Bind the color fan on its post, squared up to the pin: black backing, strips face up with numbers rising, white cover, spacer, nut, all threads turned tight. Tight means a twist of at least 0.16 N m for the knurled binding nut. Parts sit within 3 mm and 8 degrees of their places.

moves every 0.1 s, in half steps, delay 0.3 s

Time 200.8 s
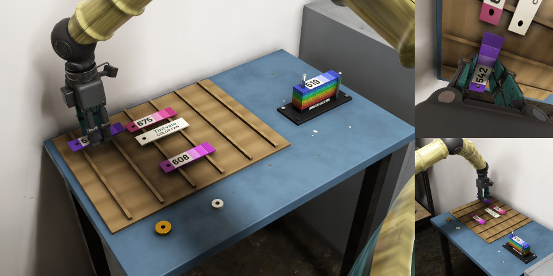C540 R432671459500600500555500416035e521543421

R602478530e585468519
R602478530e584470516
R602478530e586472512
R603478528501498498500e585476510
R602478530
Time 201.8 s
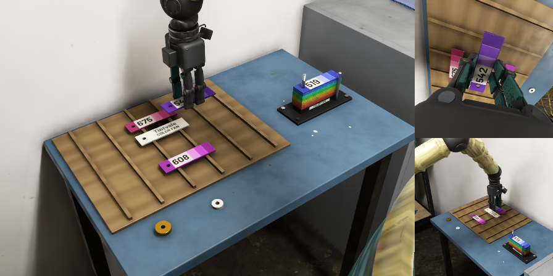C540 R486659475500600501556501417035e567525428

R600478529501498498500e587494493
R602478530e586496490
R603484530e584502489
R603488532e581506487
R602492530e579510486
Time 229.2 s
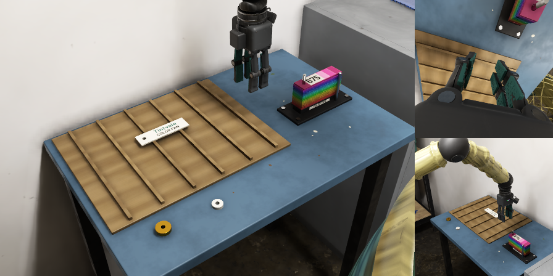C540 R517657485501600500555500416043e596525428

R403516470e417512500
R402516472e418514498
R400518471e418518498
R403522470e417522496
R413530473e421528496
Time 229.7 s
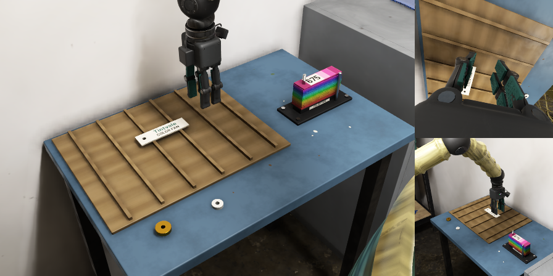C540 R489662477501600500555500416043e571527430

R439536482e442530499
R469540491e465528502
R489530495
R498514499
R500504500
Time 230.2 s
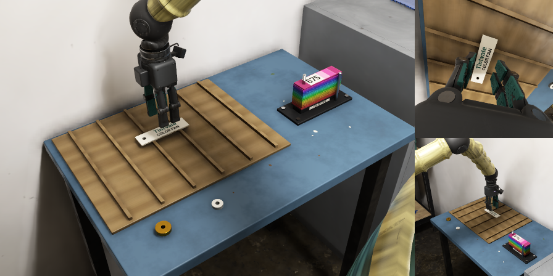C540 R467670470501600500555500416043e550533429

hold
hold
hold
R498510499
R499518497
R499522497
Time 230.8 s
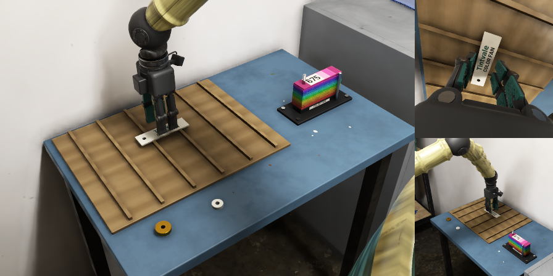C540 R467673470500600500555500416043e547536429

R498520499
R500514500
R500508500
hold
R501500498
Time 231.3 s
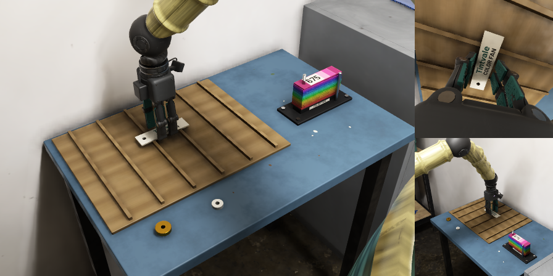C540 R466678470500600500555500416043e545539429

hold
hold
R500498500500500500485
hold
hold
R499500497
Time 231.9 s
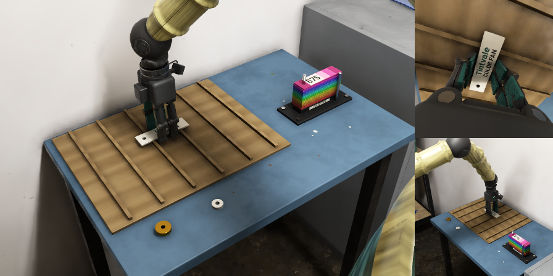C540 R466679470500600500555500416043e545539430

R499496497
R501482498500500500492e511492501
R506464501e521482499
R524454506e532472499
R541452512e547468500
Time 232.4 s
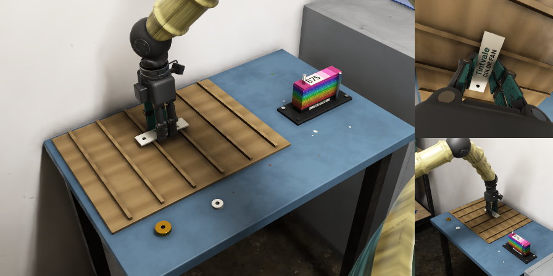C540 R466679470500600500555500416035e545539429

R567458519e563468503
R587466524e576472505
R595468529498498499500e585478505
R597468530e587480502
R596468527e589480498
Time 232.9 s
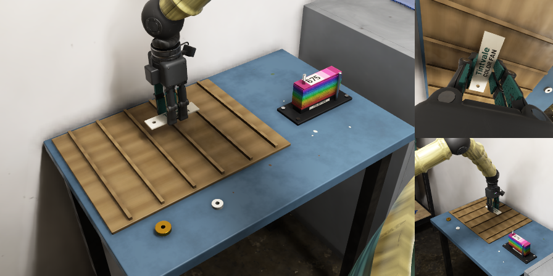C540 R476668472500600500555500416035e557532429

R596466527501500498500e588482495
R596466527e587486493
R596468527e586488490
R597470530e585492487
R597472530500498500500e585496487
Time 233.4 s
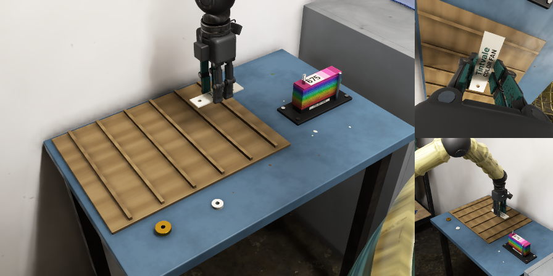C540 R503659481500600500556500417035e582526430

R598478528e583502486
R600486529e579506486
R602494530e574512486
R600498529e573516485
R596500527e567520487
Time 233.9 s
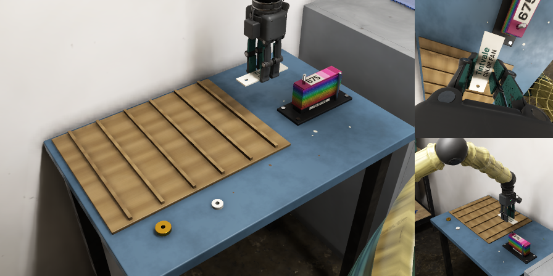C540 R530651489499600500557501418035e607524426

R588502525e558518487
R566508520501498498500e538516492
R541512512e521514498
R518510505e506508501
R503506499e499504502
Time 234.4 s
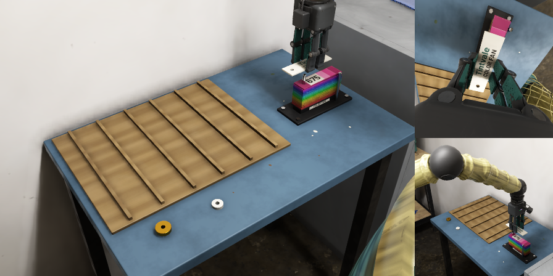C540 R557651497499600500556500417035e627529422

R497502496e496504503
Re499504502
hold
R497498496
hold
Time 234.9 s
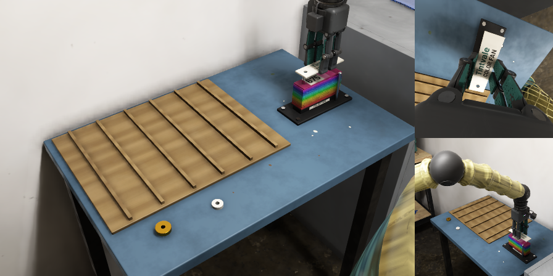C540 R564655499500600500557500418035e630531422

hold
hold
hold
R502502501
hold
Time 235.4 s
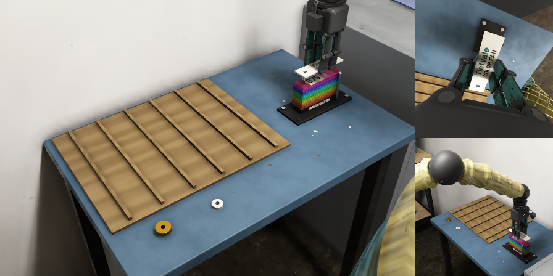C540 R563654498500600500557500418035e630531422

hold
hold
hold
hold
hold
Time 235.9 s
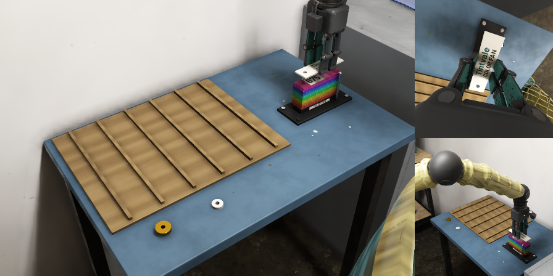C540 R563655499500600500557500418035e630532422

R496498495
hold
hold
hold
hold
